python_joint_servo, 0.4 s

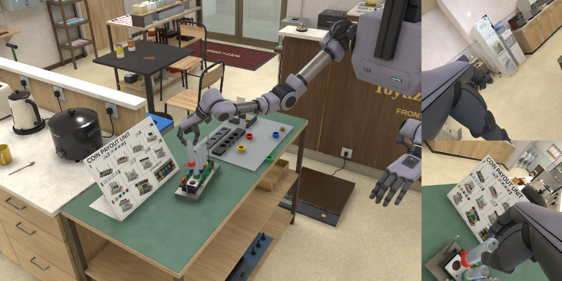R joints 44 11 54 -15 -71 41, 678 -445 269, -1 1 -100, 71 -71 -1, 21, tips 15 29 124, 22 64 125, 5 65 125, -12 43 56, -28 40 51. L joints 0 12 138 7 -80 11, 470 293 367, 34 -3 -94, -94 -3 -33, 96, tips 15 12 123, 26 -105 124, 5 -106 125, -16 -106 122, -40 -102 103. Torso joints 669. Base. Camera 1389 680 1116, -50 -68 -53, -80 60 -3
right.servo_j([0.776, 0.191, 0.946, -0.264, -1.236, 0.711])
right.gripper.move(0.021)
right.move_thumb(0.015, 0.029, 0.124)
right.move_index(0.022, 0.064, 0.125)
right.move_middle(0.005, 0.065, 0.125)
right.move_ring(-0.012, 0.043, 0.056)
right.move_little(-0.028, 0.040, 0.051)
left.servo_j([0.001, 0.202, 2.402, 0.123, -1.405, 0.191])
left.gripper.move(0.096)
left.move_thumb(0.015, 0.012, 0.123)
left.move_index(0.026, -0.105, 0.124)
left.move_middle(0.005, -0.106, 0.125)
left.move_ring(-0.016, -0.106, 0.122)
left.move_little(-0.040, -0.102, 0.103)
torso.move(0.669)
base.move(0.000, 0.000, 0.000)

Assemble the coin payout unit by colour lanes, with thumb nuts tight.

right.servo_j([0.756, 0.178, 0.748, -0.309, -1.023, 0.793])
right.gripper.move(0.006)
right.move_thumb(0.018, 0.051, 0.116)
right.move_index(0.021, 0.052, 0.121)
right.move_middle(0.005, 0.054, 0.120)
right.move_little(-0.027, 0.040, 0.051)
left.servo_j([0.001, 0.203, 2.402, 0.125, -1.404, 0.191])
